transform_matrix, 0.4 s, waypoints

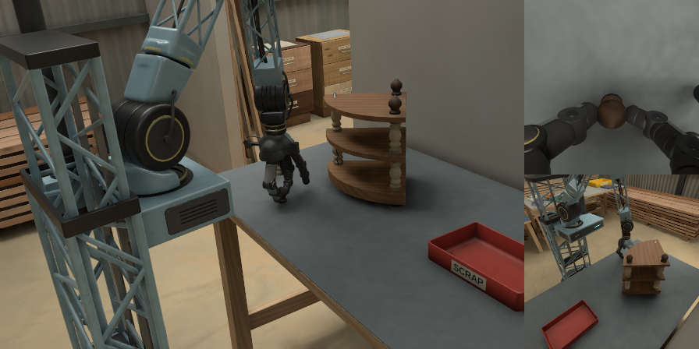R 474 152 33, 1 0 -100, 90 44 1, 26, tips 0 -26 175, 30 95 176, 0 24 178, -30 96 176. Base. Camera -301 -1013 684, 48 78 -39, 82 -56 -10
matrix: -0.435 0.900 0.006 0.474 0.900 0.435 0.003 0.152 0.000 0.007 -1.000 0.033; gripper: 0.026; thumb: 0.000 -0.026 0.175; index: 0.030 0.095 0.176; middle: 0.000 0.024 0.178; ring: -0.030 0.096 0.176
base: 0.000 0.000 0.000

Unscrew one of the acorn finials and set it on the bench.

matrix: -0.428 0.904 0.008 0.474 0.904 0.428 0.003 0.152 -0.001 0.008 -1.000 0.034; gripper: 0.029; thumb: 0.000 -0.028 0.175; index: 0.030 0.096 0.176; middle: 0.000 0.024 0.177; ring: -0.030 0.095 0.176
